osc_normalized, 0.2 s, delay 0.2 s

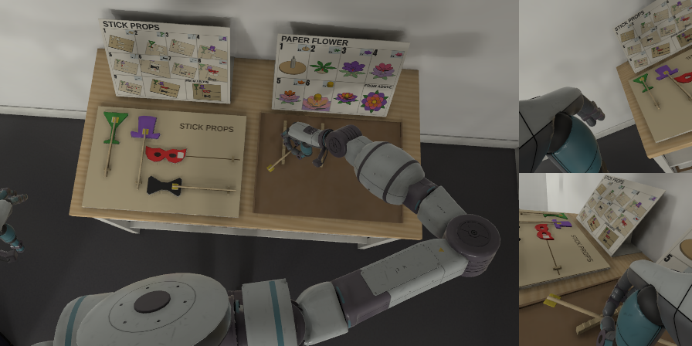R 573 -352 69, -16 24 -96, 85 53 -1, 0, tips 24 47 133, 27 67 135, 8 55 86. L 403 464 272, 0 0 -100, -100 0 0, 119, tips 21 14 152, 30 -130 154, 6 -130 154. Base. Camera 162 -167 1504, 23 -4 -97, -13 -99 1

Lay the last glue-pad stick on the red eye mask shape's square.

[0.017, 0.209, 0.001, -0.002, 0.010, -0.143, 1.00, 0.000, 0.000, 0.000, 0.000, 0.000, 0.000, 0.000, 0.000, 0.000, 0.000, 0.000, 0.000, 0.000, 0.000, 0.000, -1.00, 0.000, 0.000, 0.000, 0.000, 0.000, 0.000, 0.000, 0.000, 0.000, 0.000, 0.000, 0.000]
